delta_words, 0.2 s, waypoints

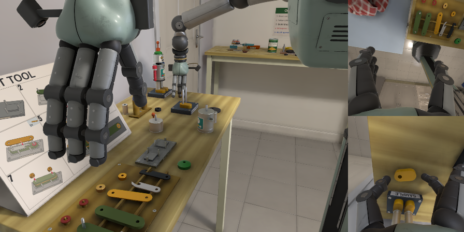R 29 392 1233, 1 100 -1, -14 0 -99, 69, tips 0 -45 145, 23 100 131, 0 42 147, -23 100 132. L -73 122 289, 0 100 0, 30 0 96, 126, tips 0 76 145, 23 -74 147, 0 -74 147, -23 -74 147. Base. Camera 1269, -1 39 92, 100 1 0

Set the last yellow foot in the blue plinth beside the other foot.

R down 8 tipaway 0 close 8t500504500i500503497m500495500r500503497 L right 0 tipaway 0 B500500500
